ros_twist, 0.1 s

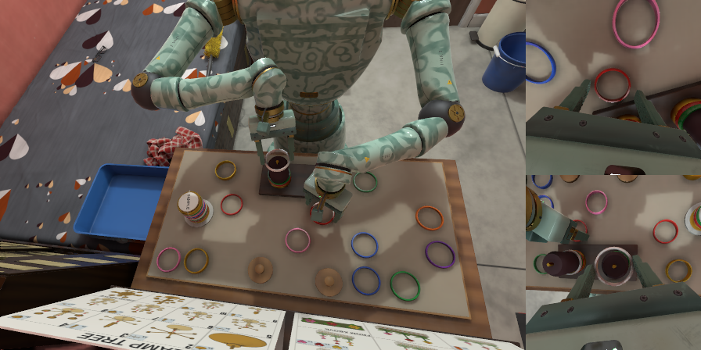R 447 -70 145, 41 9 -91, 22 -97 0, 67. L 544 60 40, 8 -5 -100, -51 -86 0, 78. Base. Camera 829 23 785, -45 -17 -88, -13 98 -12

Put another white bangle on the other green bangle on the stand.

right_twist: {linear: {x: -0.002, y: 0.002, z: -0.118}, angular: {x: 0.00, y: 0.00, z: 0.00}}
right_gripper: {position: 0.062}
left_twist: {linear: {x: 0.002, y: 0.001, z: -0.029}, angular: {x: 0.00, y: 0.01, z: -0.04}}
left_gripper: {position: 0.078}
cmd_vel: {linear: {x: 0.000, y: 0.000}, angular: {z: 0.00}}
